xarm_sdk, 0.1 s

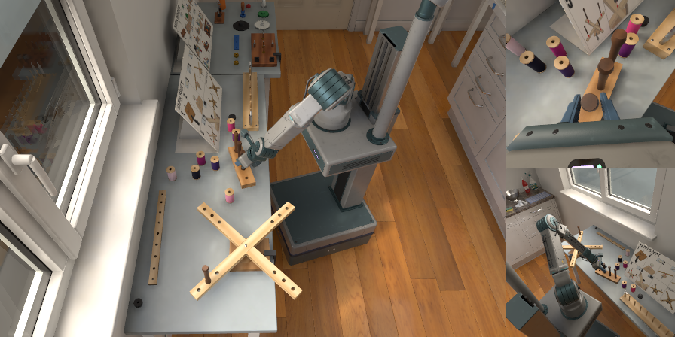R 453 37 837, 28 -50 -82, -87 -49 0, 36. Base. Camera 701 989 2065, -18 -58 -79, -96 29 0
arm.set_servo_cartesian([452.6, 37.3, 836.7, -180.0, -35.3, -60.8])
arm.set_gripper_position(277)
base.move(0.0, 0.0, 0.0)

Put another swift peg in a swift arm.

arm.set_servo_cartesian([452.4, 37.6, 836.8, -180.0, -35.3, -60.8])
arm.set_gripper_position(0)
